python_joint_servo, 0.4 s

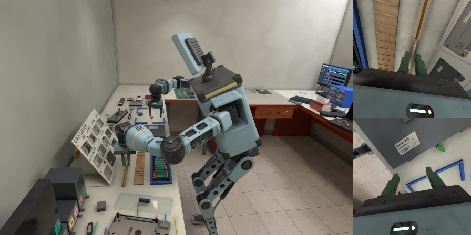R joints 102 67 -79 124 84 -91 -18, 412 -307 907, 0 1 -100, 96 -27 0, 71. L joints 93 32 -71 81 70 -94 -44, 575 205 833, -1 1 -100, 100 1 -1, 16. Torso joints 411. Base. Camera 418 1198 1530, -10 -92 -39, -99 10 4
right.servo_j([1.785, 1.171, -1.383, 2.161, 1.474, -1.587, -0.316])
right.gripper.move(0.071)
left.servo_j([1.627, 0.553, -1.239, 1.412, 1.216, -1.633, -0.771])
left.gripper.move(0.016)
torso.move(0.411)
base.move(0.000, 0.000, 0.000)

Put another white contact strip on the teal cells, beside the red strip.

left.gripper.move(0.000)
